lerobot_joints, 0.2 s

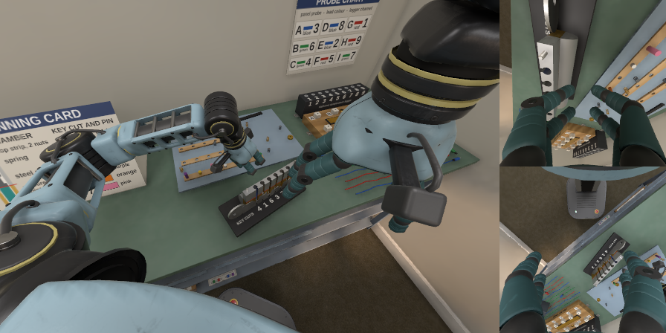R joints 128 29 -81 115 132 -98 2, 282 -44 365, 0 0 -100, 0 100 0, 112, tips 19 -66 131, 19 66 131, -19 66 131, -19 -66 131. L joints 62 53 -60 125 -113 90 132, 456 153 155, 31 -13 -94, 39 92 0, 22, tips 19 19 131, 19 -19 131, -19 -19 131, -19 19 131. Torso joints 726. Base. Head 20 50. Camera 125 27 571, 60 22 -77, 34 -94 0
{"right_j1.pos": 127.7, "right_j2.pos": 28.6, "right_j3.pos": -81.3, "right_j4.pos": 114.8, "right_j5.pos": 131.7, "right_j6.pos": -98.4, "right_j7.pos": 2.1, "right_grip.pos": 100, "right_thumb_x.pos": 18.6, "right_thumb_y.pos": -65.8, "right_thumb_z.pos": 131.2, "right_index_x.pos": 18.6, "right_index_y.pos": 65.7, "right_index_z.pos": 131.2, "right_middle_x.pos": -18.6, "right_middle_y.pos": 65.7, "right_middle_z.pos": 131.2, "right_ring_x.pos": -18.6, "right_ring_y.pos": -65.7, "right_ring_z.pos": 131.2, "left_j1.pos": 62.2, "left_j2.pos": 53.1, "left_j3.pos": -60.3, "left_j4.pos": 124.9, "left_j5.pos": -113.4, "left_j6.pos": 90.0, "left_j7.pos": 131.7, "left_grip.pos": 20, "left_thumb_x.pos": 18.6, "left_thumb_y.pos": 19.3, "left_thumb_z.pos": 130.7, "left_index_x.pos": 18.6, "left_index_y.pos": -18.8, "left_index_z.pos": 131.1, "left_middle_x.pos": -18.6, "left_middle_y.pos": -18.5, "left_middle_z.pos": 130.6, "left_ring_x.pos": -18.6, "left_ring_y.pos": 18.6, "left_ring_z.pos": 130.9, "t1.pos": 726.4, "forward.pos": 0.0, "left.pos": 0.0, "turn_left.pos": 0.0, "pan.pos": 20.2, "tilt.pos": 50.4}

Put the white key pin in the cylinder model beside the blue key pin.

{"right_j1.pos": 127.7, "right_j2.pos": 28.6, "right_j3.pos": -81.3, "right_j4.pos": 114.8, "right_j5.pos": 131.7, "right_j6.pos": -98.4, "right_j7.pos": 2.1, "right_grip.pos": 100, "right_thumb_x.pos": 18.6, "right_thumb_y.pos": -65.8, "right_thumb_z.pos": 131.2, "right_index_x.pos": 18.6, "right_index_y.pos": 65.7, "right_index_z.pos": 131.2, "right_middle_x.pos": -18.6, "right_middle_y.pos": 65.7, "right_middle_z.pos": 131.2, "right_ring_x.pos": -18.6, "right_ring_y.pos": -65.7, "right_ring_z.pos": 131.2, "left_j1.pos": 59.3, "left_j2.pos": 59.3, "left_j3.pos": -59.0, "left_j4.pos": 116.9, "left_j5.pos": -111.2, "left_j6.pos": 82.2, "left_j7.pos": 116.3, "left_grip.pos": 20, "left_thumb_x.pos": 18.6, "left_thumb_y.pos": 19.3, "left_thumb_z.pos": 130.6, "left_index_x.pos": 18.6, "left_index_y.pos": -18.9, "left_index_z.pos": 131.1, "left_middle_x.pos": -18.6, "left_middle_y.pos": -18.4, "left_middle_z.pos": 130.5, "left_ring_x.pos": -18.6, "left_ring_y.pos": 18.5, "left_ring_z.pos": 131.0, "t1.pos": 726.4, "forward.pos": 0.0, "left.pos": 0.2, "turn_left.pos": 0.0, "pan.pos": 20.2, "tilt.pos": 50.4}
